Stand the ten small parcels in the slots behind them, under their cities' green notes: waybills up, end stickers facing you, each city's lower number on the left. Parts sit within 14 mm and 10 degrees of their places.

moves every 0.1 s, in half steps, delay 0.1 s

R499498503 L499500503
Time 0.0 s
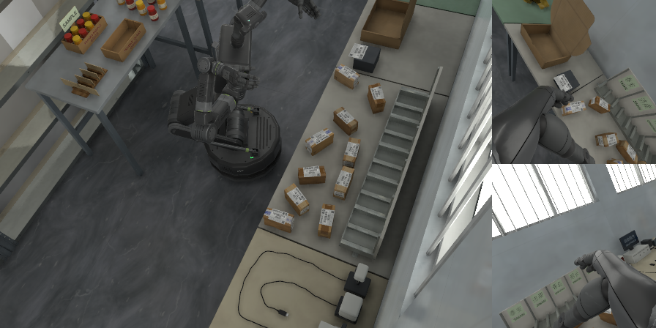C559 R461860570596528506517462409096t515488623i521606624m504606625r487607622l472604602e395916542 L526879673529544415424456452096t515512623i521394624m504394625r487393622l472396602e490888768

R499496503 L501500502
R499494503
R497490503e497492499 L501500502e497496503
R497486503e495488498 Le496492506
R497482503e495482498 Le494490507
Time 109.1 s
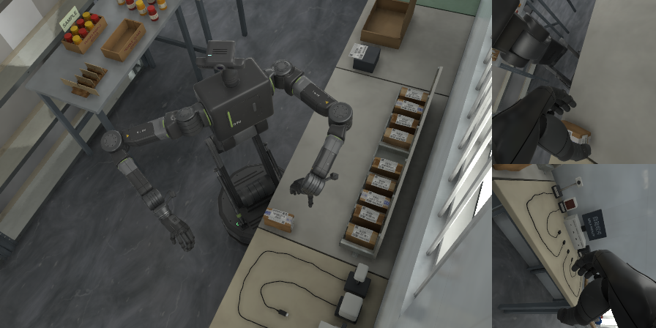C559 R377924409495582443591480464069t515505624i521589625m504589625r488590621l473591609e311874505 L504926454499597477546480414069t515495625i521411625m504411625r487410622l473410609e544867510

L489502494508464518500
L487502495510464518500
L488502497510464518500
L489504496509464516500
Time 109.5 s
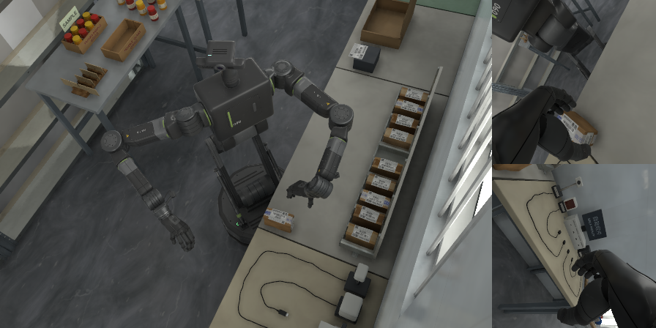C559 R377924409495582443591481464069t515505624i521589625m504589625r488590621l473591609e311874505 L501927453492598482569493428069t515495625i521411625m504411625r487410622l473410609e545871512

L489504496511466515500
L487504495511464515500
L487504495513464514500
L487502495513464514500
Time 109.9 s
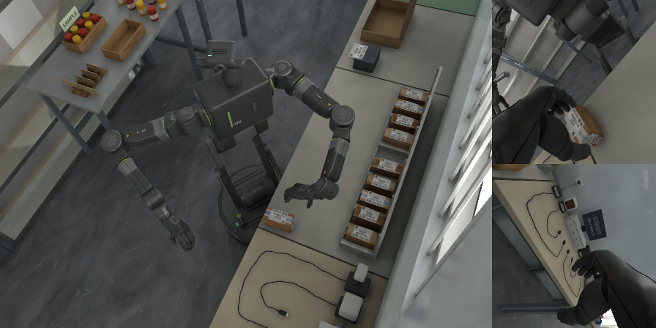C559 R377924409495582443591481464069t515505624i521589625m504589625r488590621l473591609e311874505 L498928451486598488585506448069t515495625i521411625m504411625r487410622l473410609e547875514

L487502495514464513500
L489504494514464513500
L489504494514464513500
L489504496514464512500
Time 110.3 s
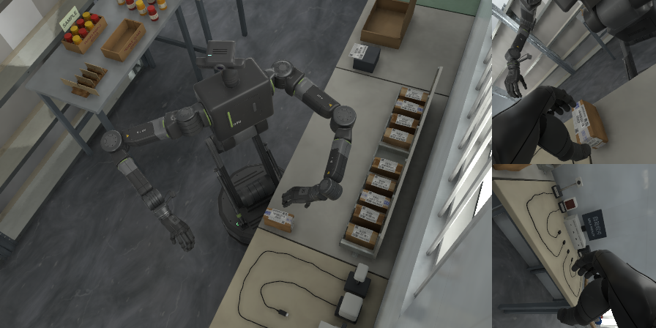C559 R377924409495582443591481464069t515505624i521589625m504589625r488590621l473591609e311874505 L495929450479598494594519473069t515495625i521411625m504411625r487410622l473410609e548878516

L488502497516466511500
L488504497517466510500
L487504495517464510500
L487504495517464510500
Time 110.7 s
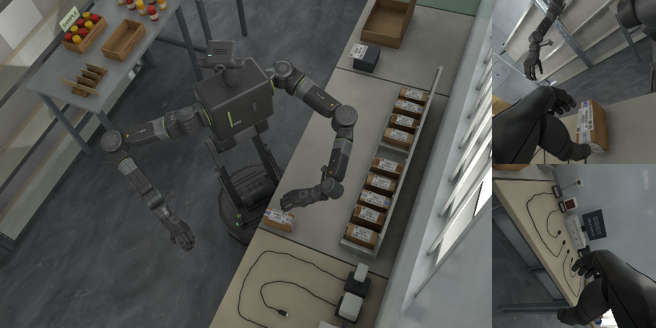C559 R377924409495582443591480464069t515505624i521589625m504589625r488590621l473591609e311874505 L492930449473596500596527500069t515495625i521411625m504411625r487410622l473410609e550881519

L487504495517464510500
L488504497519466509500e508498509
L489504496518466507500
L489502494518466507500
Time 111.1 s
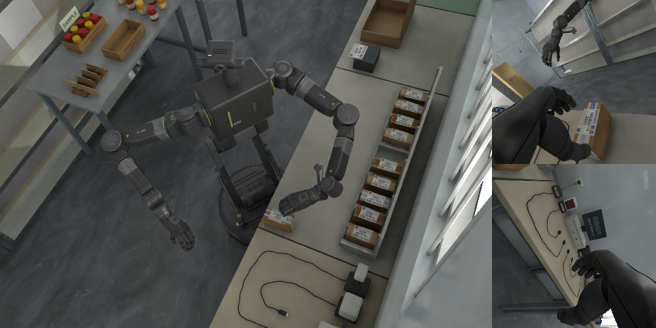C559 R377924409495582443591480464069t515505624i521589625m504589625r488590621l473591609e311874505 L489931448467594505591531528069t515495625i521411625m504411625r487410622l473410609e552881521

L489504494520466507500
L487504495523466508500
L487502495522466506500
L487502495522466506500
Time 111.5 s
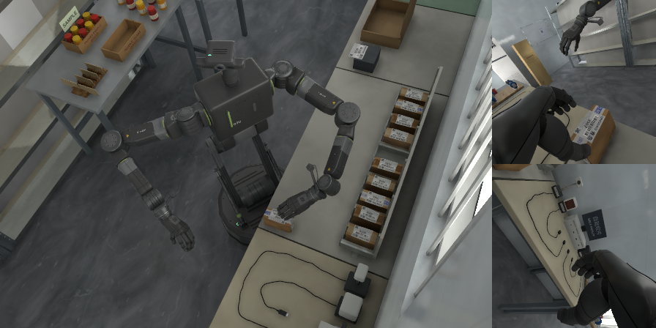C559 R377924409495582443591481464069t515505624i521589625m504589625r488590621l473591609e311874505 L485932447460591511579528554069t515495625i521411625m504411625r487410622l473410609e553880522

L489504494522468506500
L489504494524468505500
L487504495523468503500
L487504495525468502500
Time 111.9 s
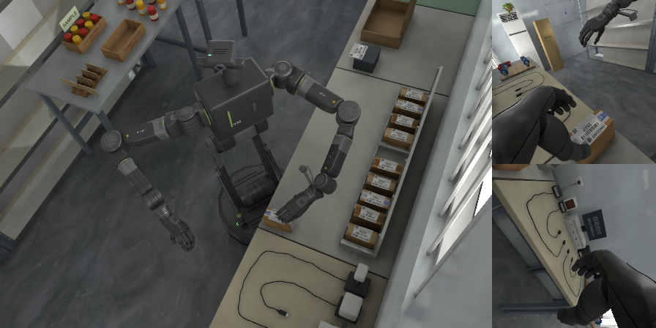C559 R377924409495582443591481464069t515505624i521589625m504589625r488590621l473591609e311874505 L482933445454588516563519575069t515495625i521411625m504411625r487410622l473410609e554877522

L488508497525470502500
L489512496525470502500
L489520496522472501500
L490528498518478501500e483476477
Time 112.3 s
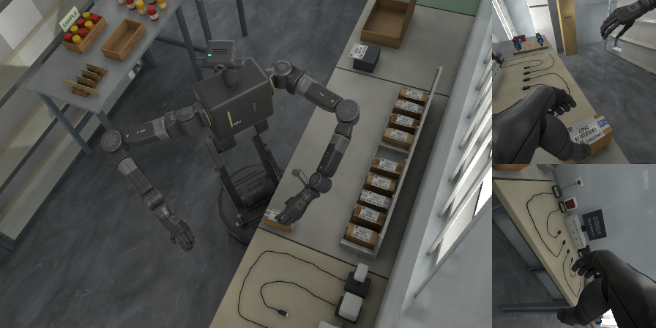C559 R377924409495582443591481464069t515505624i521589625m504589625r488590621l473591609e311874505 L479936444449584521545505589069t515495625i521411625m504411625r487410622l473410609e552872519

L495532498513486501500e481480476
L499522498506492499500e487488484
Le496498495
L502500504500500500500
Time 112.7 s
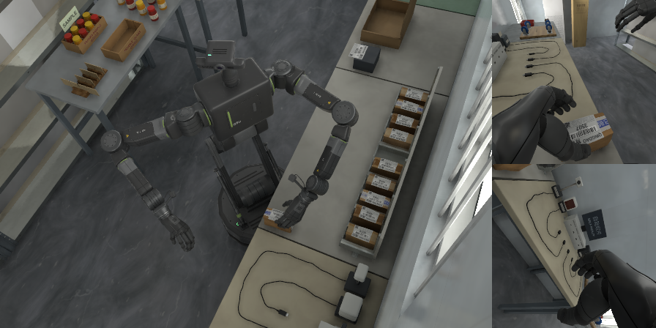C559 R377924409495582443591480464069t515505624i521589625m504589625r488590621l473591609e311874505 L478940444448582522539500592069t515495625i521411625m504411625r487410622l473410609e550869516

L502500504
hold
L497506503
L488520507e492502491
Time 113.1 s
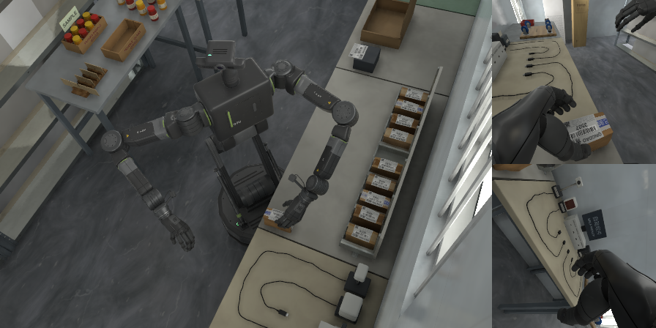C559 R377924409495582443591480464069t515505624i521589625m504589625r488590621l473591609e311874505 L478941444448582522539500592069t515495625i521411625m504411625r487410622l473410609e550870516

L482536510e489512490
L482546510e486524488
L489548509t500496500i500506500m500505500r500504500l500504500e488534492
L495542504l500504500e489534494
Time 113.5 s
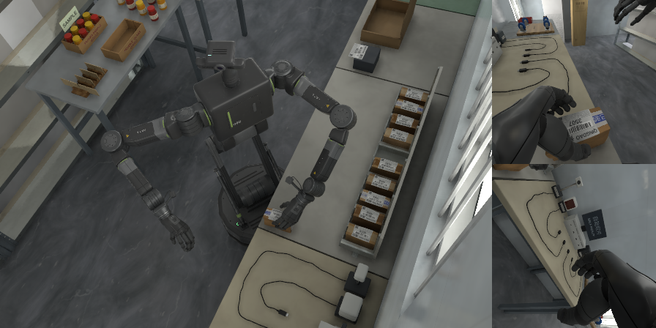C559 R377924409495582443591480464069t515505624i521589625m504589625r488590621l473591609e311874505 L475950446448582523539500592067t515495625i521412625m504412625r487411622l473411609e548874514

L501528502t500496500i500506500m500505500r500504500l499500500e496526500
L501514502t499496500i500505500m500505500r500505500l499495499e497512499
Li500505500m500505500r500505500e500502500
Lt500496500i500505500m500505500r500505500
